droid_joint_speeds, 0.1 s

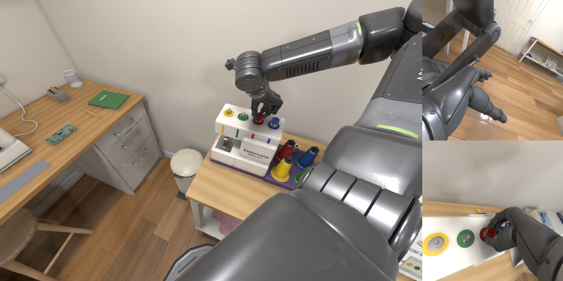R joints -20 116 9 125 78 -93 140, 316 -465 1025, 0 0 -100, -11 -99 0, 18, tips 15 30 124, 24 64 125, 6 64 125, -10 41 57, -21 41 52. L joints -2 18 -26 31 41 -94 -107, -82 334 539, -77 44 -47, 51 86 -3, 96, tips 15 12 123, 21 -106 124, 4 -106 125, -13 -107 122, -28 -104 102. Torso joints 330. Base. Head -37 49. Camera 59 -48 1419, 51 -40 -76, -61 -80 1

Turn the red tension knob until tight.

[-0.49, 0.27, 0.30, -0.61, 0.89, -0.20, 0.99, 0.96, 0.000, 0.000, 0.000, 0.000, 0.000, 0.000, 0.000, 0.000, 0.000, 0.000, 0.000, 0.000, 0.000, 0.000, 0.000, 0.01, 0.00, 0.00, -0.02, 0.00, 0.01, -0.01, 0.00, 0.000, 0.000, 0.000, 0.000, 0.000, 0.000, 0.000, 0.000, 0.000, 0.000, 0.000, 0.000, 0.000, 0.000, 0.000, 0.000, 0.000, 0.000, 0.00, 0.00, 0.00]
